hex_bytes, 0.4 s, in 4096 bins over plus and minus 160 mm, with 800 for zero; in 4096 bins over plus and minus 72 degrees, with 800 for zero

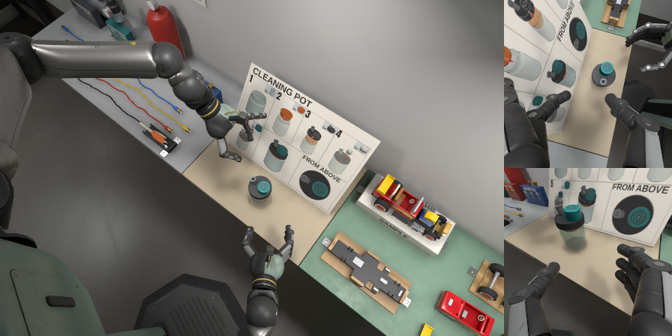R 24 926 202, 10 42 90, 99 -1 -11, 88, tips 0 -54 145, 23 52 147, 0 51 147, -23 51 147. L -46 798 415, 50 83 -25, -45 0 -89, 52, tips 0 36 145, 23 -103 129, 0 -34 147, -23 -101 131. Camera 999, -2 92 40, 100 3 0

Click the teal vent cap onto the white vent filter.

8008107E38017E78034D68008008008008008008008008008008008007FC7F77FE80080080094F800800800800800800800800800800800800
